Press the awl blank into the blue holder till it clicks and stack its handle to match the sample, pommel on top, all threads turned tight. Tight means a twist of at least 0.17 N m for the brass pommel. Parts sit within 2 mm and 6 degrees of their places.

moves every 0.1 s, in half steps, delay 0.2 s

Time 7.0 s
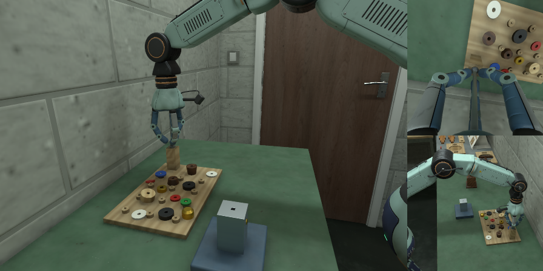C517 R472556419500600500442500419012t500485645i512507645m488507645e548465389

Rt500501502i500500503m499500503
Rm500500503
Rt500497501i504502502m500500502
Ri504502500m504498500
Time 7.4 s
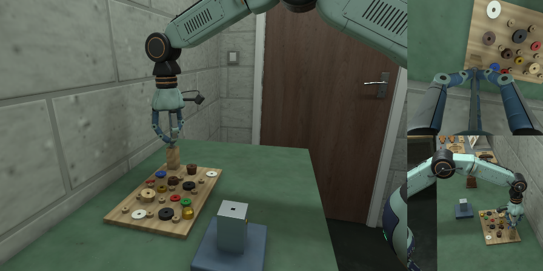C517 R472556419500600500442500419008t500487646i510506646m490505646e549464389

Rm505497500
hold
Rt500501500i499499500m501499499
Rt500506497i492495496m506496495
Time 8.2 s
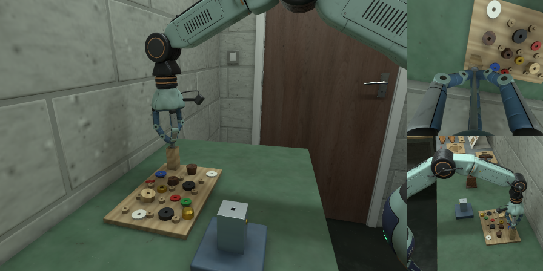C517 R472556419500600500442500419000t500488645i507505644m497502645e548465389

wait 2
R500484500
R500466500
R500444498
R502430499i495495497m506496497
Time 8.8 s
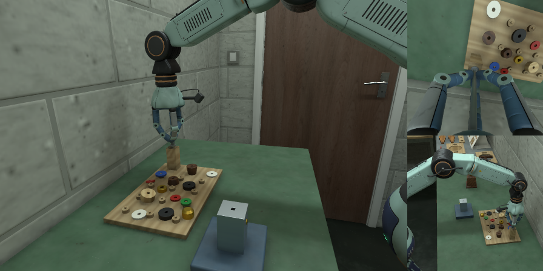C517 R472553419500600500442500419000t500488645i508505644m497502644e549463388

R503416497t500502500i496497498m503499499
R504410491t500501500i497498499m501500500
R514426470t500500502i500500502m498502503
R524450446t500498501i503501502m497503503
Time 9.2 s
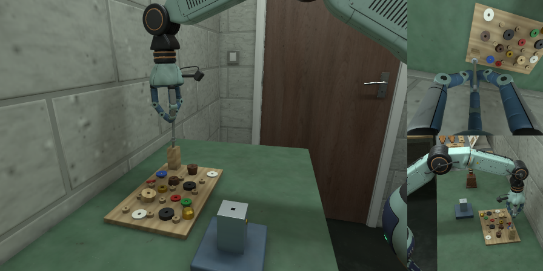C517 R472535418500600500442500419000t500488645i508505645m498500644e552458387

R533474422t500502499i499498499m501500499
R538492407t500510496i491495495m509495495
R542502401t500514494i486492492m514492491
R541502403t500512494i485492491m515492490
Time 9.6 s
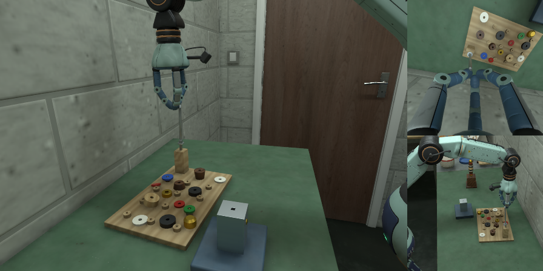C517 R479529403500600500442500419000t500489646i509504645m497501645e561446378

R541502403
R539502403t500503501i497500501m499501501
R533502422
R516500463i497499501
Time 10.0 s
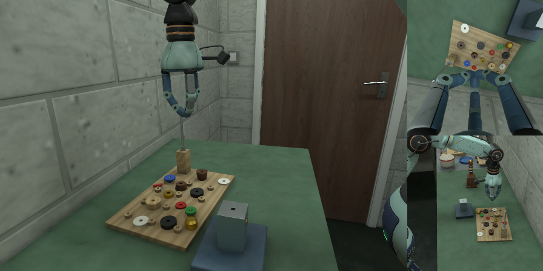C517 R488529381500600501442500419000t500490646i508503646m497501646e570437370

Rt500502499i498499499
Rt500504497i494497496m505496497
R500500500500500500500t500505497i494497496
R499498504t500504498i495497497m505497497
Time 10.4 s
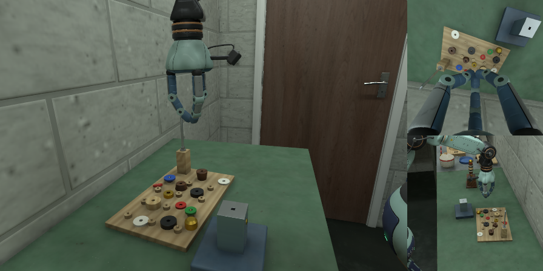C517 R490529376500600500442500419000t500491647i508504647m495503647e571435368

R494492523t500498500i501501499m498501499
R489488545t500495500i504503500m494503500
R484484562t500484500i514509500m483509500
R481480576t500493500i507504500m491505500
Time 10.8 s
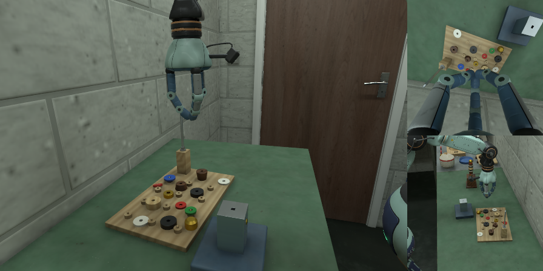C517 R489528381500600500442500419003t500489647i509505646m494504646e571436370

R479482583t500488500i511507500m487507500
R478488587500500500500t500495500i505503500m494504500
R479496581t500494500i506504500m494504500
R482504570500500500500i503502500
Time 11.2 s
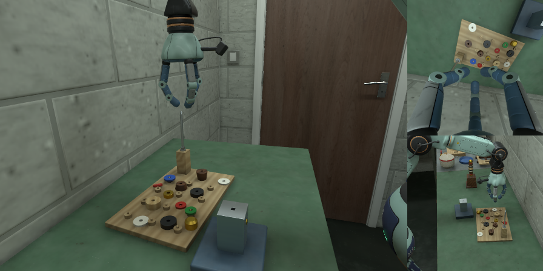C517 R484524399500600500442500419031t500476647i520512647m480511646e566441376

R486508554
R491510537
R496506517
R499502504
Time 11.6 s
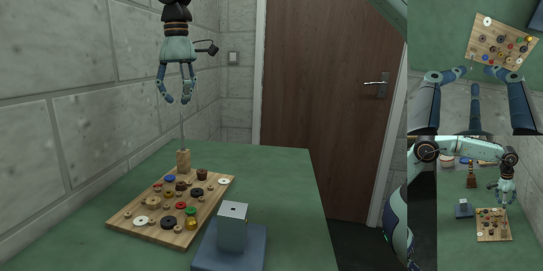C517 R481525411500600499442500419037t500473647i523513647m477513646e561447382

hold
hold
R500518500t500502500i498499500m501499500
R498538500t500505498i494497498m505497498
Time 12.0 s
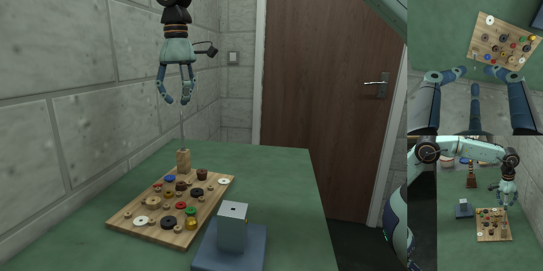C517 R481526412500600500442500419038t500473647i523513647m477513646e561447382

R498554500t500502499i498499499m502499499
R498566500t500506498i493496497m507496497
R500574500t500499501i501500501m499501501
R500580500t500502499i496498499m503498499
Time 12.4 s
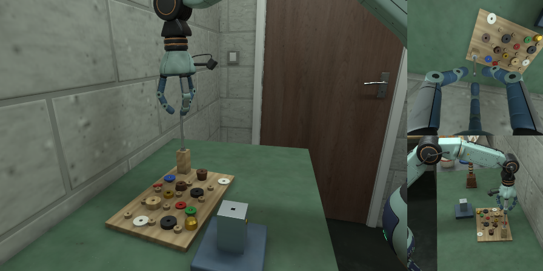C517 R481537412500600500442500419029t500477645i519511645m480511645e559449383

R500570500t500501501i500500502m500500502
R500560500t500501500i499499500m501499500
R500542500t500505499i494497498m506497498
R500530500t500500501i499499500m501500500
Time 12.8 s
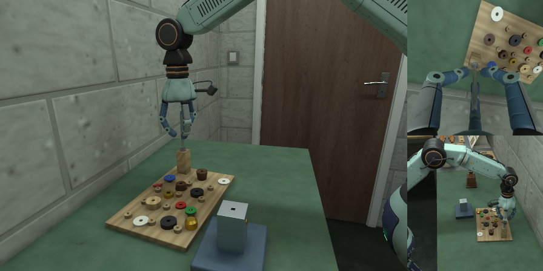C517 R480552412500600500442500419026t500479646i517510646m482510646e555454385

R500514500t500504499i494496498m506497498
Rt500499500i501500501m499500501
Rt500505498i494497498m506496498
Rt500498501i504503502m497502502
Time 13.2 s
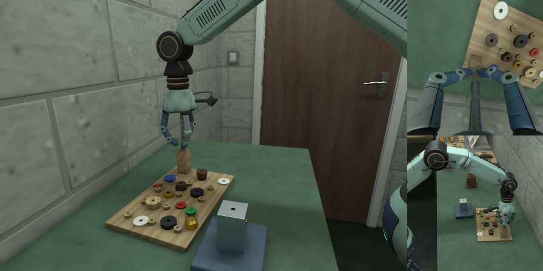C517 R481556412500600500442500419017t500482645i513507644m486508644e554455385

Rt500501502i502501502m499501502
R502500500t500500501i499500500m500500501
Rt500503501i498499501m502499501
R502498500t500505500i497498501m503498501
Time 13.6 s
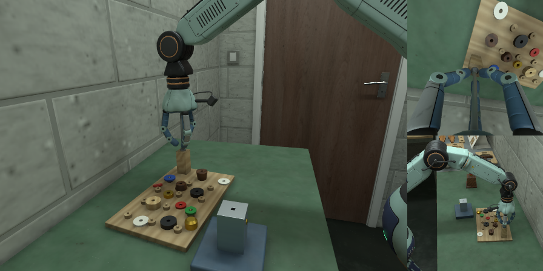C517 R481556412500600500442500419018t500482646i514508646m485509646e554455385

Ri498498501m503498501
Rt500505500i496498500m504498500
Rt500505500i495497500m505497500
Rt500505500m505497500
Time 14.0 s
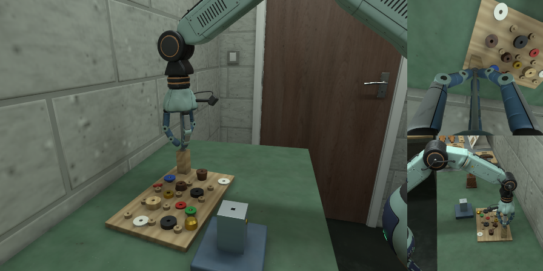C517 R481556412500600500442500419009t500487647i511506647m489507647e555455385

Rt500505500i495497500m505497500
Rt500503498i496498497m504498497
Rt500507495i490494493m510494493
Rt500512493i484491489m515491489
Rt500513493i484491489m516491489
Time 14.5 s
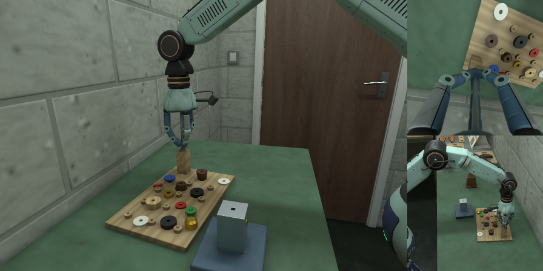C517 R481556412500600500442500419003t500490647i508505647m492505647e555455385

hold
hold
R500486500
R500470500
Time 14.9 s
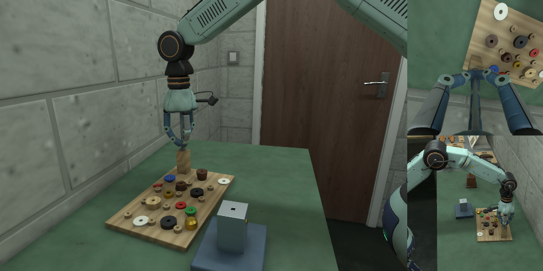C517 R481556412500600500442500419001t500491646i507504646m493505646e555455385

R500450498
R500436498
R500420500
R502410499
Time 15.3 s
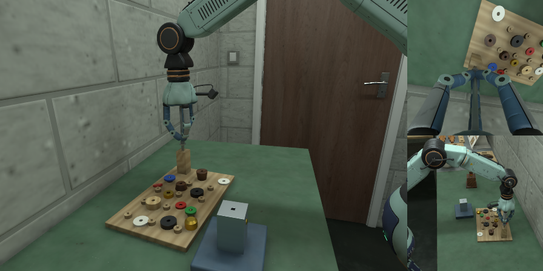C517 R481548412500600500442500419001t500491646i507504646m493505646e557451384

R506416485
R510432468500498500500
R519462443500496498500
R529488421500496498500
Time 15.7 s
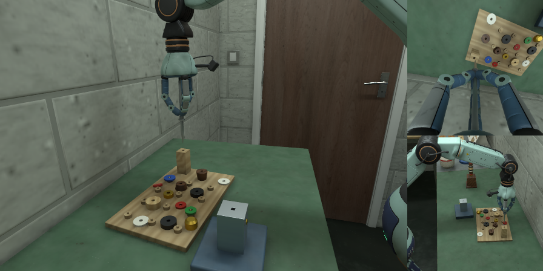C517 R482530410500600500442500418001t500491646i507504646m493505646e563445381

R532500409500496500500
R532504407498496500500
R533506405498496500500
R533506405500496500500
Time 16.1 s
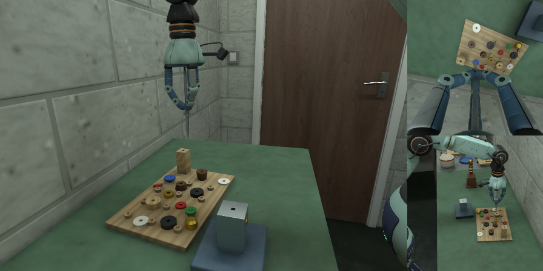C517 R488527392500600500445500417001t500491646i507504646m493505646e570437372

R532504407500496500500
R532504407498496500500
R532506407498494500500
R532506407
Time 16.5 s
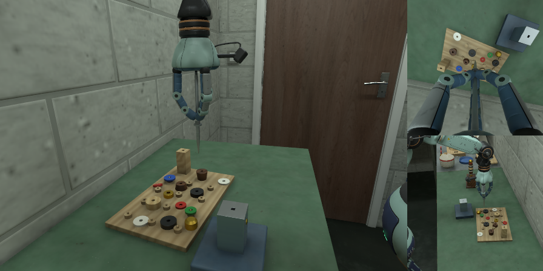C517 R495528371500600501447500415001t500491646i507504646m493505646e577432365

R532506409499496498500
R531510411499496498500
R527514420
R523514434
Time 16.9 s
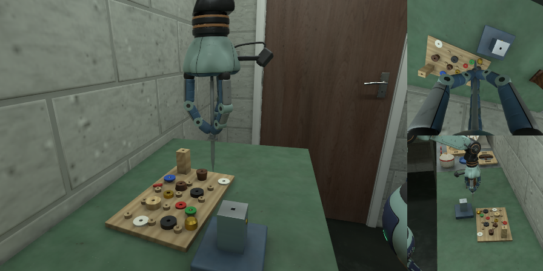C517 R503530351500600500450500413001t500491646i507504646m493505646e581429360

R517512451
R511510466
R507506481
hold
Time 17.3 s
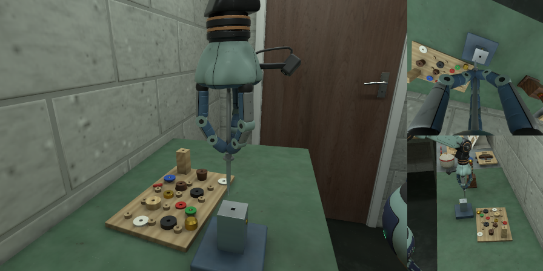C517 R507533337500600500451500413001t500491646i507504646m493505646e582429356

hold
hold
R499506498
R501514496500502500500
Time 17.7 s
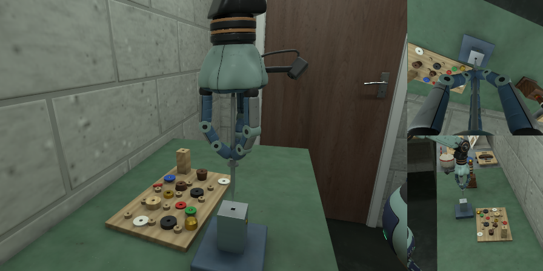C517 R508533336501600500451500413001t500491646i507504646m493505646e582429356

R500516498
R500518500
R500522500
R500526500
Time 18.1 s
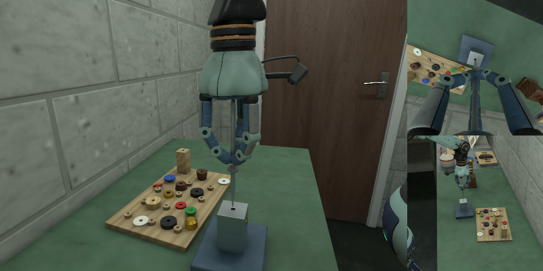C517 R508536335501600500450500413001t500491646i507504646m493505646e580430356

R500534500
R500544498
R502546499
R502544499
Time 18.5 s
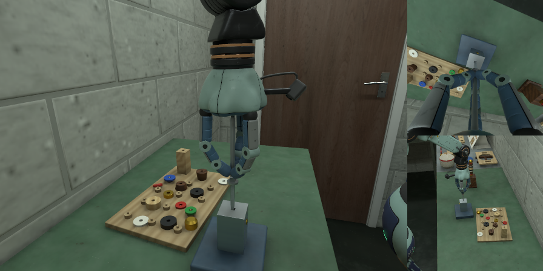C517 R508543335501600500450500413001t500491646i507504646m493505646e576432355

R500534500
R500526500
R500520500i485490490m515490490
R500518498
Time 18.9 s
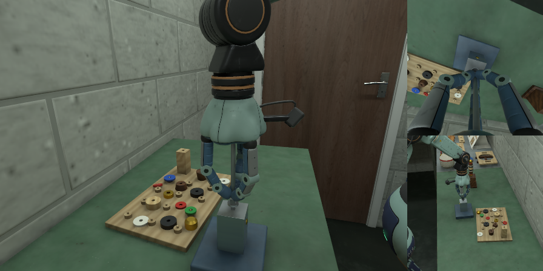C517 R508552335501600500450500413001t500491646i507504646m493505646e572434354

R500520498
R500522500500500500500
hold
hold
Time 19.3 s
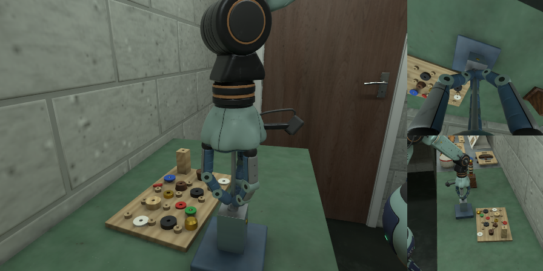C517 R508554335500600500450500413001t500491646i508503646m493503646e572434354

R500512498
R500504498
R500498500
R500492500
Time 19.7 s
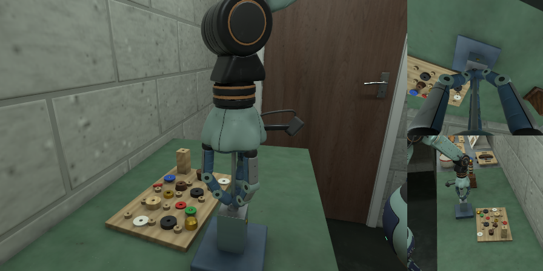C517 R508553335500600500450500414001t500491646i508503646m492503646e572434354

R500492498
hold
hold
R500494500t500510495i488494493m512494493
Rt500503499i496498498m504498498
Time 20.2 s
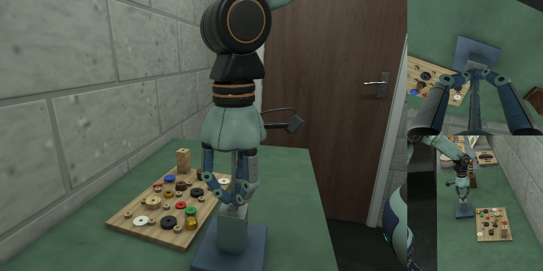C517 R508553335500600500450500413002t500490647i508503646m492504646e572434354

Rt500499500i501500500m499500500
Rt500497500i503501500m497501500
Rt500495499i504502499m496502499
Rt500491499i508506499m492505499
Rt500494500i506505500m494505500
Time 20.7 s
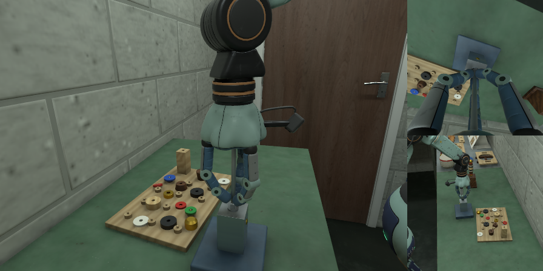C517 R508552335500600500450500413008t500487647i511504646m490505646e573434354

hold
R500496500
R500478500
R500458500
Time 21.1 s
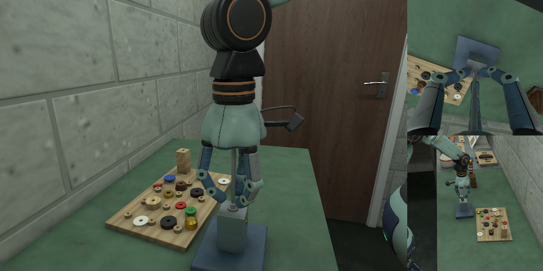C517 R508552335500600500450500413021t500481647i516509646m484509646e573434354

R500436500
R500418500
R500408502
R497406505t500498500i502502501m498501501
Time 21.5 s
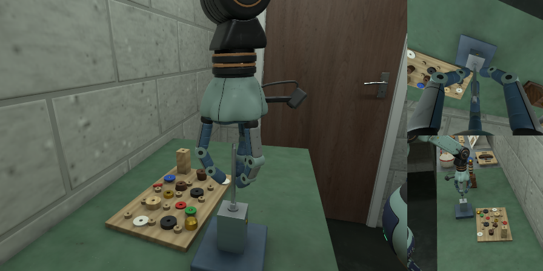C517 R508538335500600500450500413022t500481647i516509646m484509646e580430356

R484424523500498498500
R467452541500496498500t500496499i504503500m496502500
R451488562500494500500t500497500
R442516574500490500500t500497500m497502500
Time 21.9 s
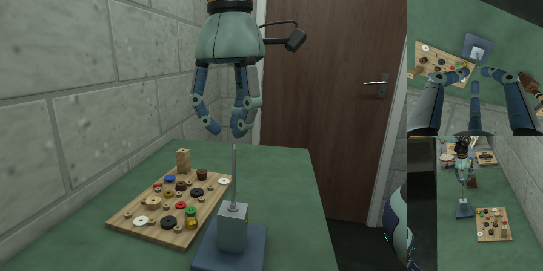C517 R505522340500600500451500413026t500479647i518511647m482510647e584428358

R442540574500486500500i502501500
R445556569500486500500
R451568564502486500500
R451572562501486502500
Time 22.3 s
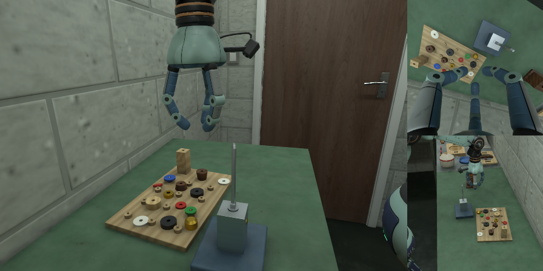C517 R492529355501600499459500409032t500476647i521512646m479512647e572434361

R452574560501484502500
R454576558501484502500
R456580557501486502500
R459582554500488500500
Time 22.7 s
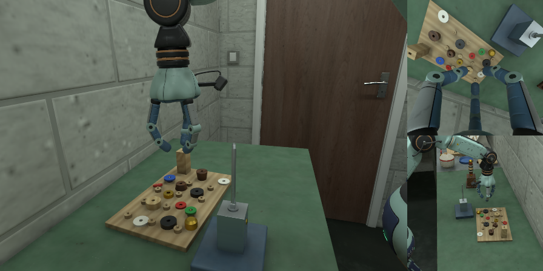C517 R482545369501600500470500405033t500476647i521512647m479512647e560444366

R466578543500490500500
R476572531501492502500
R487560517
R495544505501498502500
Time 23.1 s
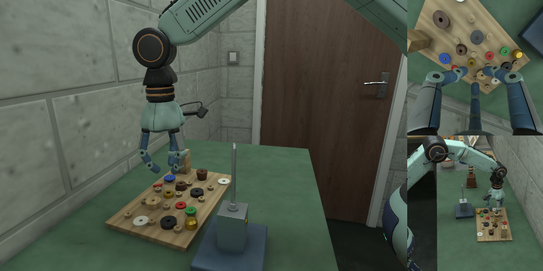C517 R474562379501600500478500403033t500476647i521512647m479512647e549456371

R498524500
hold
hold
R502514499
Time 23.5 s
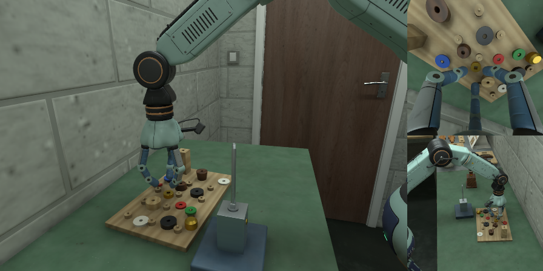C517 R473568379500600500479500402033t500476647i521512647m479512647e547459371

R502528499
R502532499
R500530500
R500522500
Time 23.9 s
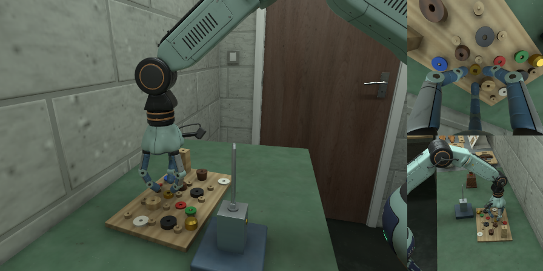C517 R474573379500600500479500402033t500476647i521512647m479512647e546461371

R500514500
R500508500
hold
Rt500505500i496497500m504498500
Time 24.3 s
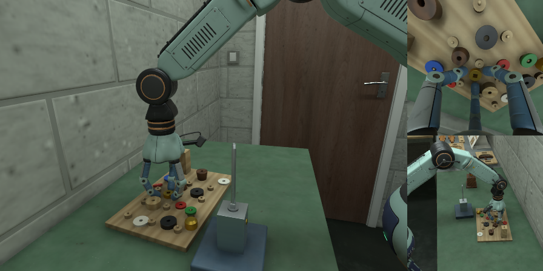C517 R474576379500600500479500402033t500476647i521512647m479512646e544462372

hold
Rt500505500m504497500
Rt500505500i496498500m504497500
Rt500501500i499500500m504497500
Rm504498500
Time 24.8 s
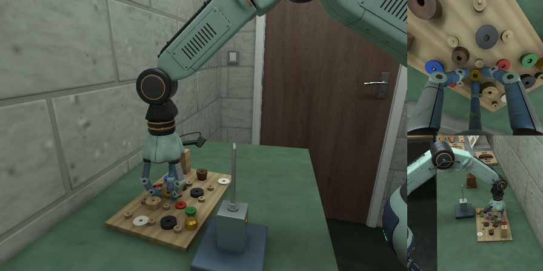C517 R474576379500600500479500402024t500480647i518511647m483510647e545462372

Rt500502499i498499499m501500499
Rt500506498i494496498m504498498
Rt500509496i490494495m508496495
Rt500510496i488492494m511494495
Rm510494495
hold
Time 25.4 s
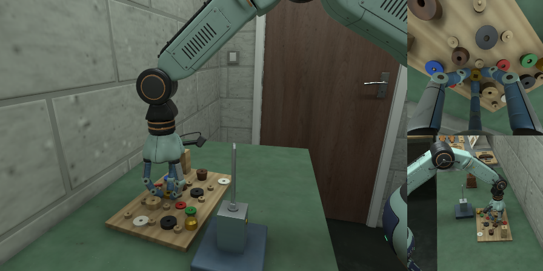C517 R474576379500600500479500402020t500483646i517510646m486508646e544462372

hold
R500498500
R500492500
R500480500
R500466498
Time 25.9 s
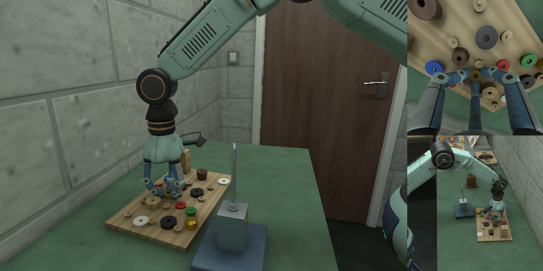C517 R474576379500600500479500402020t500483646i517510646m486508646e545462372

R503448495500502500500
R509432488500504500500
R521422474500510500500
R530414462499514498500
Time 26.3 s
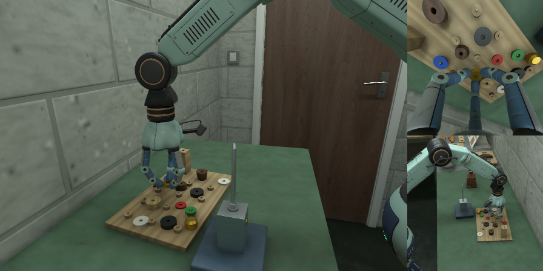C517 R475565378500600500477500403020t500483647i517510646m486508646e549456370

R537414452499518498500
R539418446500520500500
R541420444500522500500
R543420445500522498500
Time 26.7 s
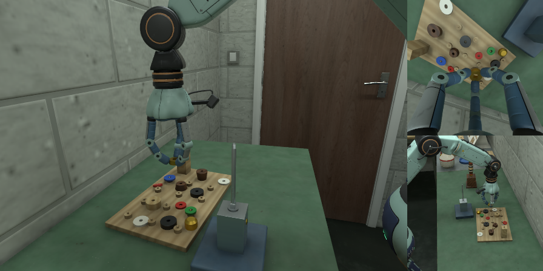C517 R482546368499600500465500406020t500483647i517510646m486508646e560443366

R544422443500522498500
R545426439499520498500
R550432434499520498500
R553444431498518500500
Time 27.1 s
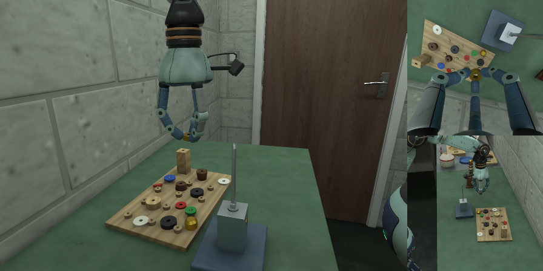C517 R492529355500600500450500413020t500483647i517510646m486508646e573434361

R551462430500514500500
R547478436500512498500
R536492449499508498500
R526498463499506498500
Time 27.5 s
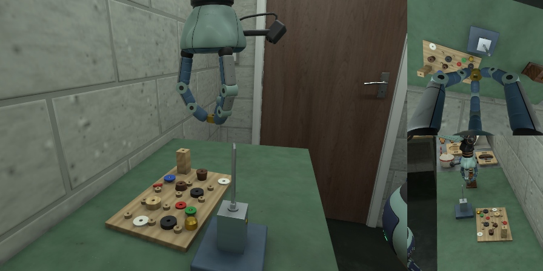C517 R503520340499600501440500420020t500483647i517510646m486508646e584428358

R515502481
hold
hold
hold
